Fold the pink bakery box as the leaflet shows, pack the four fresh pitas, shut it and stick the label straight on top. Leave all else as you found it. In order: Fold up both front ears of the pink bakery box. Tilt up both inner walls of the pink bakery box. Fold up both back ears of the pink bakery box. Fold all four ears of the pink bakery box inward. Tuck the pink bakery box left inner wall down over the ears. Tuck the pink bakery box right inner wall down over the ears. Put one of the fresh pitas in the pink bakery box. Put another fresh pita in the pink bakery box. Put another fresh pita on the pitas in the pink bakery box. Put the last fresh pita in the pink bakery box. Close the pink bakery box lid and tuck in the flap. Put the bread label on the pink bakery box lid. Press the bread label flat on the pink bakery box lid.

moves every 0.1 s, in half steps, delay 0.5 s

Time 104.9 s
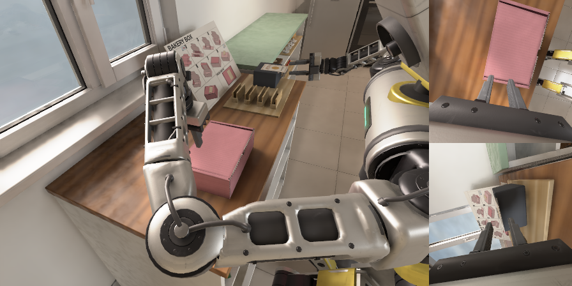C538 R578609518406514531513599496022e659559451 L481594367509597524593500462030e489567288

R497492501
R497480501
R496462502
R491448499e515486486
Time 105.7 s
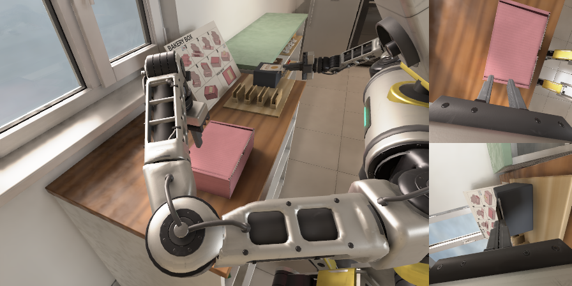C538 R573607520406514531513599496000e657560453 L481594367509597524593500462030e489567288

R402494434
R407498437e480546523
R434498455
R464502475500498500500
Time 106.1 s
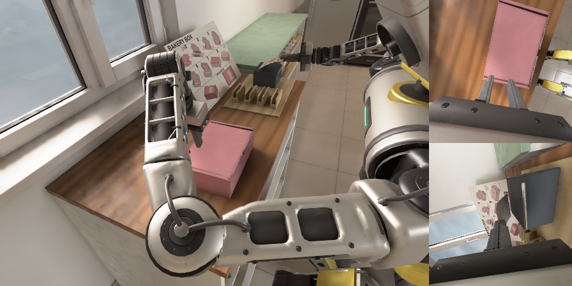C538 R566595515406514531514599495000e660556449 L481594367509597524593500462030e489567288

R478500485
R478500485e493518507
R478498485e490510508
R478500485
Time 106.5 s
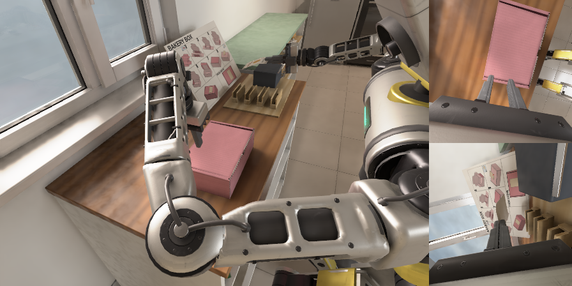C538 R546593502406514531513599495000e658563452 L481594367509597524593500462030e489567288

R478500485
R478500485
R476502482
R461498469
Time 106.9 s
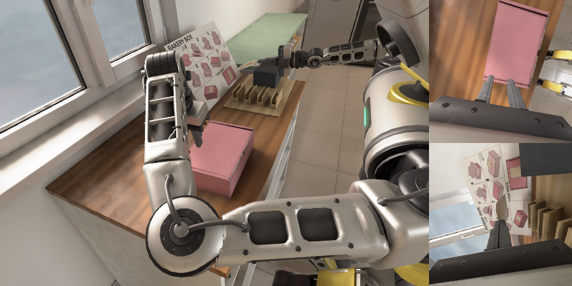C538 R540593497406514530513599495000e656568454 L481594367509597524593500462030e489567288

R445498453
R435500439500498500500
R435500425
R439500408
